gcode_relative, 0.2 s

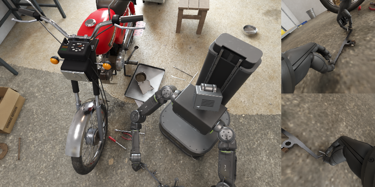R 526 -89 24, -42 15 -89, 91 2 -42, 3, tips 13 28 104, 13 51 105, 5 37 62, -8 33 55, -18 33 50. L 515 127 33, -11 -27 -96, -80 60 -8, 24, tips 13 -22 104, 20 -58 105, 6 -58 105, -8 -34 55, -18 -33 50. Base. Camera 561 100 1551, -30 -37 -88, -69 72 -7

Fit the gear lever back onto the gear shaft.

T1 G91 G1 X-1.8 Y1.1 Z-2.6 A0.0 B0.0 C0.0 S3.9
T1 M100 (thumb) 0.6 1.5 0.2
T1 M100 (index) 0.6 -0.6 0.3
T1 M100 (ring) 0.0 -0.1 1.1
T1 M100 (little) -0.3 0.0 0.2
T2 G91 G1 X-0.2 Y-1.5 Z-4.2 A0.0 B0.0 C0.0 S25.1
